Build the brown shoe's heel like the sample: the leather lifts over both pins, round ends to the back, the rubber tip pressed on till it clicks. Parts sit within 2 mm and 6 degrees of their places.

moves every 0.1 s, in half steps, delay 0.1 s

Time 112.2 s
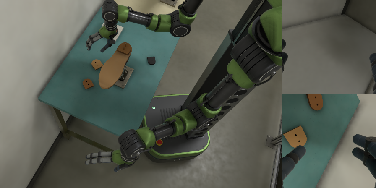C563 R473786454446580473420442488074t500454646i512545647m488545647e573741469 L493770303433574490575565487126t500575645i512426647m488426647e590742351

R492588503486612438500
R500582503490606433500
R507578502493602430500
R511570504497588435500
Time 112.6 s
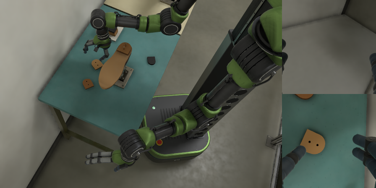C563 R471802455468595495416474547074t500454646i512545647m488545647e558737469 L493770303433574490575565487126t500575645i512426647m488426647e590742351

R512560503498570447500
R512546503500548463500
R508532501500528480500
R506518501500512490500
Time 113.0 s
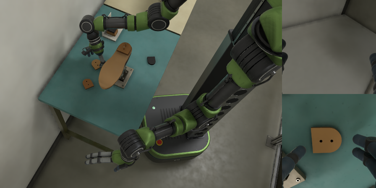C563 R473812456497600501436498577074t500454646i512545647m488545647e547732469 L493770303433574490575565487126t500575645i512426647m488426647e590742351

hold
R502502499
hold
hold
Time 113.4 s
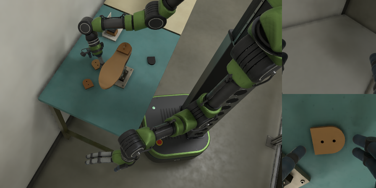C563 R474814456500600501439499579074t500454646i512545647m488545647e545731469 L493770303433574490575565487126t500575645i512426647m488426647e590742351

hold
R503506500501502502500
R503512500t500504500i500496500m500496500
R503520500t500503500i500497500m500498500
R503520500t500503500i500497500m500497500
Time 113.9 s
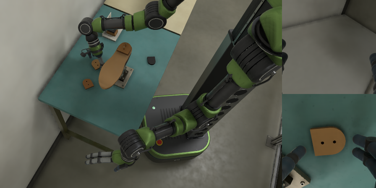C563 R474816456499600501439499579071t500456646i512543647m488543647e545731469 L493770303433574490575565487126t500575645i512426647m488426647e590742351

R501520502t500503500i500498500m500498500
R501518502t500505500i500496500m500495500
R501516502t500502500i500499500m500499500
R500512500t500499500
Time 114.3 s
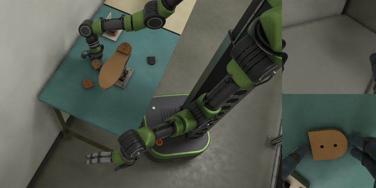C563 R474819456499600501439499579063t500460646i512540647m488540647e543730469 L493770303433574490575565487126t500575645i512426647m488426647e590742351

R502508499m500501500
hold
Rt500498500
Rt500504500i500496500m500496500
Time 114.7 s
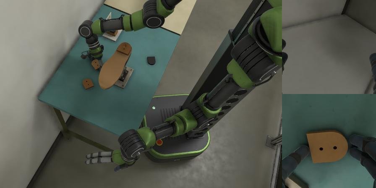C563 R473820456499600501439499579064t500460645i512540647m488541647e542730469 L493770303433574490575565487126t500575645i512426647m488426647e590742351

Rt500505500i500495500m500495500
hold
Rt500505500i500495500m500495500
Rt500505500i500495500m500495500
